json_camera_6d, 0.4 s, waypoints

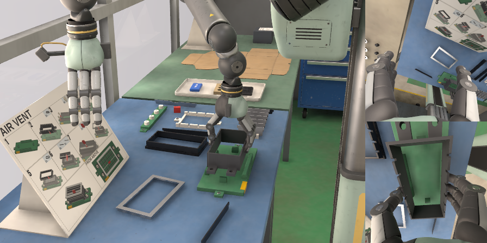R 139 61 1387, 2 93 37, 96 9 -27, 86, tips 0 -55 145, 23 48 147, 0 48 147, -23 48 147. L -196 -35 1022, 3 93 37, -6 -37 93, 126, tips 0 76 145, 23 -74 147, 0 -74 147, -23 -74 147. Base. Camera 679, -2 -92 -38
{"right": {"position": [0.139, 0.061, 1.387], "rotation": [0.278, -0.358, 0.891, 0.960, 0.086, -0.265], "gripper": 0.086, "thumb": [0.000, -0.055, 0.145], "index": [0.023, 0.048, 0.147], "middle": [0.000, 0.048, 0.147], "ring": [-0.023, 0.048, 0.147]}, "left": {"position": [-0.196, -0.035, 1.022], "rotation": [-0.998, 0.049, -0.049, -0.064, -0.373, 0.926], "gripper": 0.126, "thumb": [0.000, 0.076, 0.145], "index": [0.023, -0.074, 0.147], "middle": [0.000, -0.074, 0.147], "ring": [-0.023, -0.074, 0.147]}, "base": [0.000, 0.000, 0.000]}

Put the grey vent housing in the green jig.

{"right": {"position": [0.137, 0.073, 1.394], "rotation": [0.278, -0.359, 0.891, 0.960, 0.087, -0.265], "gripper": 0.071, "thumb": [0.000, -0.015, 0.140], "index": [0.023, 0.026, 0.144], "middle": [0.000, 0.027, 0.145], "ring": [-0.023, 0.027, 0.145]}, "left": {"position": [-0.194, -0.035, 1.019], "rotation": [-0.998, 0.048, -0.049, -0.064, -0.374, 0.925], "gripper": 0.126, "thumb": [0.000, 0.076, 0.145], "index": [0.023, -0.074, 0.147], "middle": [0.000, -0.074, 0.147], "ring": [-0.023, -0.074, 0.147]}, "base": [0.000, 0.000, 0.000]}
